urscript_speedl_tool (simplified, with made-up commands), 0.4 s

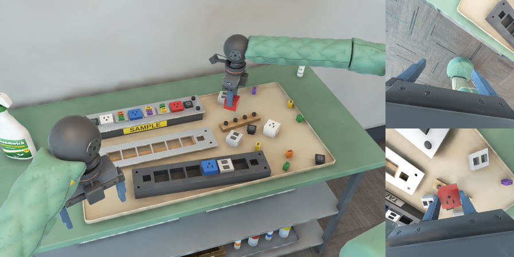R 148 882 1051, 0 100 1, 38 -1 93, 44. L -199 691 459, 0 100 0, 83 0 55, 110. Camera 1004, 1 70 71, 100 -1 0

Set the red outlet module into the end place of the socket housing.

right: speedl(in_tool([0.066, -0.232, -0.001, -0.02, 0.00, 0.71]), a=5)
right: rq_move(183)
left: speedl(in_tool([-0.001, -0.002, 0.000, 0.00, 0.00, 0.00]), a=5)
left: rq_move(0)
